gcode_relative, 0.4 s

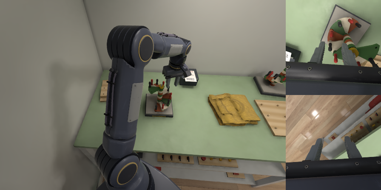R 406 -321 240, 0 0 -100, -6 100 0, 50. L 513 318 199, 0 0 -100, -88 47 0, 38. Base. Head 45 49. Camera 28 55 729, 46 46 -76, 70 -71 0

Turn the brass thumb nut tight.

T2 G91 G1 X-0.4 Y0.0 Z21.3
